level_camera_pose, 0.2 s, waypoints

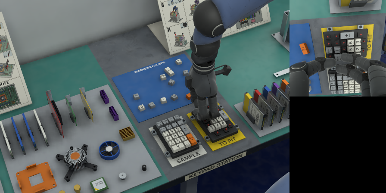R 128 1065 971, 0 100 0, 29 0 -96, 4, tips 0 -16 159, 15 16 161, -15 5 159. Camera 1964, -2 72 70, 100 3 0
R532766493500600500529500404004t500500500i500500500m500500500

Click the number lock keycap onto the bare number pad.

R532767492500600500529500404000t500503498i500493496m500501500
